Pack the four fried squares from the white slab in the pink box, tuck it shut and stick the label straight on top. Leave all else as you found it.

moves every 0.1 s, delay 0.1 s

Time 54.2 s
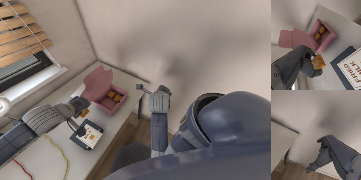C553 R529617327496597523559484579072t515488623i516605624m506544575r490540566l478539560e518623235 L427617304458590511455489412031t515487624i515424625m506456567r490459560l478460554e375585233

L527509543500501500500e518502550
L521512547e518502541
L516517547e519504533
L512519543501501500500e517504525
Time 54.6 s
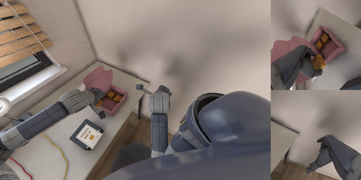C553 R529617327496597523559484579072t515488623i516605624m506544575r490540566l478539560e518623235 L440622323458590510454488412031t515487624i515424625m506456567r490459560l478460554e382586256

L507513527
L502504509
L500500500501501499500
hold
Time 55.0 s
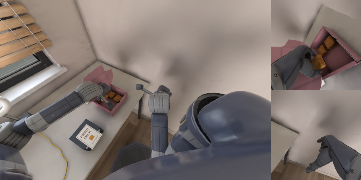C553 R529617327496597523559484579072t515488623i516605624m506544575r490540566l478539560e518622235 L443627335457590511453488412031t515487624i515424625m506456567r490459560l478460554e388587263

hold
L500499500t499494500i501506500m500499499r500499499l500499499
L500502500
L500515499
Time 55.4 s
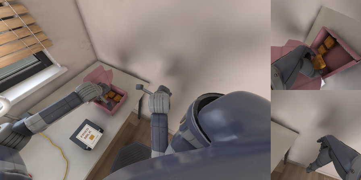C553 R529617327496597523559484579072t515488623i516605624m506544575r490540566l478539560e518623235 L443627335458590512453489413032t515487624i515424625m506456567r490459559l478460554e387587263

L501529497
L501530497
L501525499500501500500
L501520499e501506496
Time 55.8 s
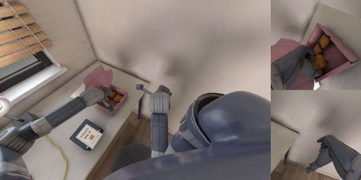C553 R529617327496597523559484579072t515488623i516605624m506544575r490540566l478539560e518623235 L443637334458590511453489413032t514487625i515424626m506455566r490458559l478459553e388593260

L501517499t500495499i500504499
L500509499t500498500i500502500
Lt500501500i500499500
Lt500502500i500498500
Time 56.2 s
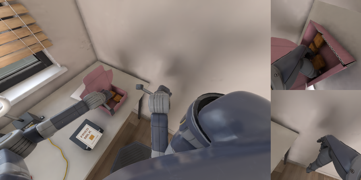C553 R529617327496597523559484579072t515488623i516605624m506544575r490540566l478539560e518623235 L443644334458590512452489413032t514487624i515424625m506455566r490458559l478459553e389595259

L501499500t500503500i500497500
hold
Lt500502500
hold
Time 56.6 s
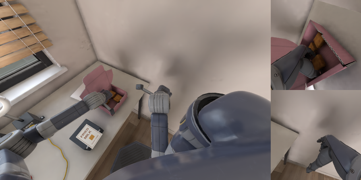C553 R529617327496597523559484579072t515488623i516605624m506544575r490540566l478539560e518623235 L443644335458590512452489413036t514490625i515421626m506455566r490458559l478459553e389595259

hold
L500485499
L500470498t500503500i500497500
L500461494
L498459486499499499500t500505500i500494500m500500501r500500501l500500501e491482502
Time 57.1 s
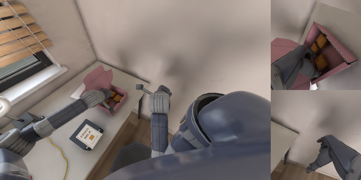C553 R529617327496597523559484579072t515488623i516605624m506544575r490540566l478539560e518623235 L443638334458590512452489413038t514490625i515420626m506455566r490458559l478459553e388593260

L493470472499498498500t500505500i500493500m500501504r500500502l501502503e486488487
L489484458498497496500t501502500m500501505e483499471
Re497500500 L485492452498497495500m500500505r500500502l500500502e483505459
L481495453497497495500m500500504r500500502l500500502e484505452
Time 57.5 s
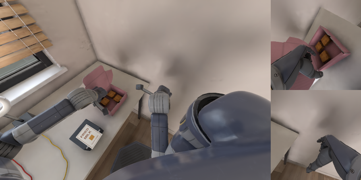C553 R529617327496597522559484579072t515488623i516605624m506544575r490540566l478539560e518623235 L440625323461592510454490412046t514495625i515413626m506456570r490458561l479461555e382589254

L475497456497497495500m500500503e487503444
L469498461497496495500r500500502l500500502e489500437
L462499472497496494500r500500502l500500502e493496436
L455500484497496494500
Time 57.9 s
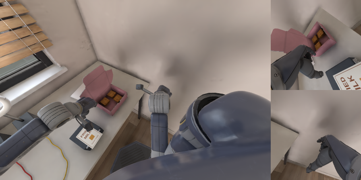C553 R529617327496597523559484579072t515488623i516605624m506544575r490540566l478539560e517622235 L429624304468595505457490410046t515495625i515412626m506456574r490458563l478460557e376590229

L452502499497496494500
L455502513496496493500r500501501
L464502528496496493500l501500501
L476502540497496494500
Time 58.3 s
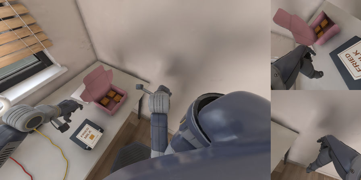C553 R529617327496597523559484579072t515488623i516605624m506544575r490540566l478539560e517622236 L410625303478598499462490408046t515495625i515412626m506456574r490458564l478460559e376587213

L488502547498496495500r500501501e495493543
L496502550498497495500
L501501550498497495500
L503501550499497495500
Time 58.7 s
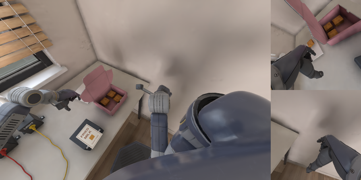C553 R529617327496597523559484579072t515488623i516605624m506544575r490540566l478539560e517622235 L403626322487599493466489407046t515495625i515412626m506456574r490460566l479461560e374585229

L505501550499497496500
L507502550498497496500e513491548
L509502549498496496500e517490547
L510502549499496496500e521491546
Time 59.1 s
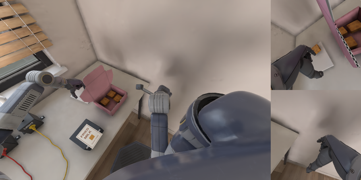C553 R529616327496597523559484579072t515488623i516605624m506544575r490540566l478539560e517622235 L404627344496599489469488406046t515495625i515412626m506456574r490460566l479461560e379582251

L513503548499497496500
L514502544499497496500
L510501527
L504500509
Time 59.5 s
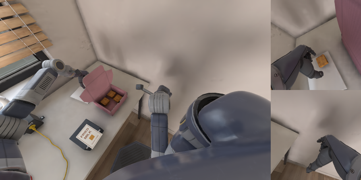C553 R529617327496597523559484579072t515488623i516605624m506544575r490540566l478539560e517622234 L409628365503599486473488405046t515495625i515412626m506456574r490460566l479461560e389579271

hold
hold
L500500499500500500500
hold
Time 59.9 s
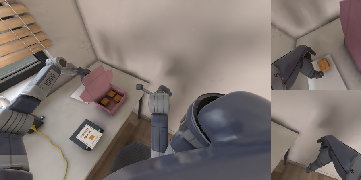C553 R529617327496597523559484579072t515488623i516605624m506544575r490540566l478539560e517622235 L410628367503599487473488404046t515495625i515412626m506456574r490460566l479461560e391578273

hold
L501516498
L500532496t500498500i500502500
L500535496t500497500i500503500m500500499r500500499l500500499
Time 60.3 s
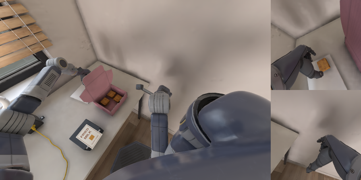C553 R529617327496597523559484579072t515488623i516605624m506544575r490540566l478539560e517622234 L410631367504599486473488404046t515495625i515412626m506456574r490460566l479461560e392580273

L501527497t500498500i500502500m500500501r500500501l500501500e504510499
L501515498t500497500i500502500m500500499r499500500l500500499
L501504499t500501500i500499500m500500501r500500501l500500501
Lt500497500i500504500m500500499r500500499l500500499
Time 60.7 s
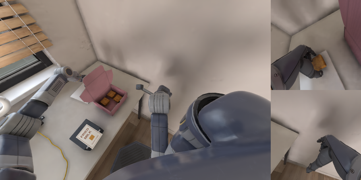C553 R529617327496597523559484579072t515488623i516605624m506544575r490540566l478539560e517622234 L410643366504599486473488404042t515492625i515414626m506456574r490460566l479461559e393585272

Lt500498500i500502500m500500501r501500500l500500501
Lt500497500i500503500r499500500
Lt500497500i500504500r500500501
Lt500497500
Lt500497500i500504500
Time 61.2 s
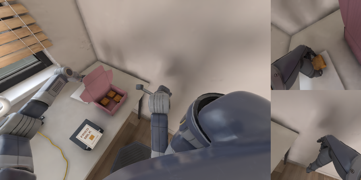C553 R529617327496597523559484579072t515488623i516605624m506544575r490540566l478539560e517622234 L410643366504599486473488404036t515489625i515419626m506456575r490460566l478461560e393585272

Lt500497500i500505500l500500499
Lt500497500i500505500
Lt500500499i500502500
Lt501495499i501505499m500500498r500500498l501500499
Lt501494499i501505499m500500497r500500497l501500497
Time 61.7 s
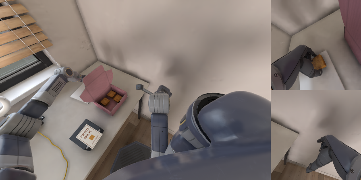C553 R529617327496597523559484579072t515488623i516605624m506544575r490540566l478539560e517622234 L410643366504599486473488404033t515488624i515422626m506456575r490460566l478461559e393585272

Lt500492500i500507499
Lt500493500m500500497r500500497
Lm500500497r500500497l500500498
Lm500500497l500500498
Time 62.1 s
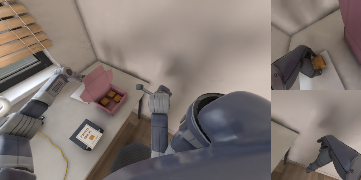C553 R529617327496597523559484579072t515488623i516605624m506544575r490540566l478539560e517622234 L410643366504599486473488404031t515486624i514423625m506456571r490460563l479461557e393585272

Li501506499m500500497r500499498l500499498
L501497499
L501486499
L500475497500501500500m500500498r499499498l500499499
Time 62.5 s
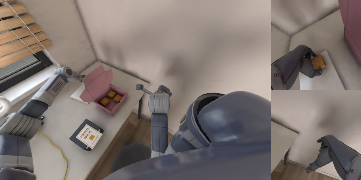C553 R529617327496597523559484579072t515488623i516605624m506544575r490540566l478539560e517622234 L410642366504599486473488404031t515486624i515424625m506456568r491459561l479460554e393585272

L496472485
L493475472500502500500
L491481460500503500500e475500466
L491486453500503500500e476503460
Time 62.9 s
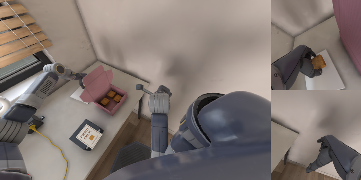C553 R529617327496597522559484579072t515488623i516605624m506544575r490540566l478539560e517622234 L408631358503599487471488405031t515486624i515424625m506456566r490459559l478459553e387582266

L493488449500503500500e479505457
L496488449499503500500e484507457
L498489449499503499500e487506458
L499489450499503499500e490504458
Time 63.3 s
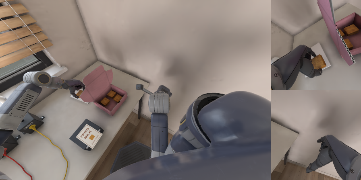C553 R529617327496597523559484579072t515488623i516605624m506544575r490540566l478539560e518622235 L405626337502599487467489406031t515486624i515424625m506456566r490459559l478459553e378584247

L501489449499504500500e493504458
L504488449499504500500e496504458
L508488450499504500500e499503460
L514488453499504500500e501502463
